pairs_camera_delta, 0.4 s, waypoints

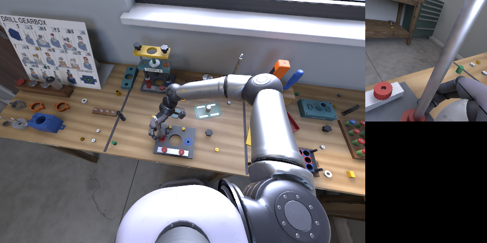R -92 65 623, 15 81 57, -95 27 -14, 29, tips 12 19 104, 20 60 105, 6 62 105, -8 34 52. Base. Head -6 63. Camera 616, 0 -45 -89

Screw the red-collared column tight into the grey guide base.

position x=+0 y=+0 z=+1 rotation rx=-0.1 ry=-5.5 rz=-10.4 thumb thumb_x=+0 thumb_y=+0 thumb_z=+0 index index_x=+0 index_y=+0 index_z=+0 middle middle_x=+0 middle_y=+1 middle_z=+1 ring ring_x=+0 ring_y=+0 ring_z=+3 | base forward=+0 left=+0 turn_left=+0.0 | head pan=+0.1 tilt=-0.2
